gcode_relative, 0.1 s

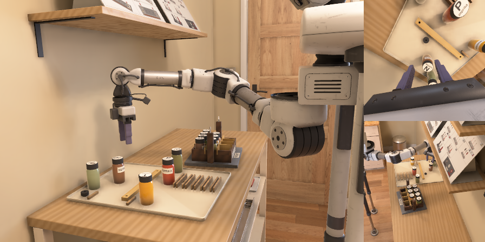R 809 -111 158, -1 0 -100, -76 65 1, 52. Base. Camera 249 817 422, 34 -92 -19, -94 -34 -4

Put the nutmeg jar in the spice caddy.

G91 G1 X4.0 Y5.6 Z-6.1
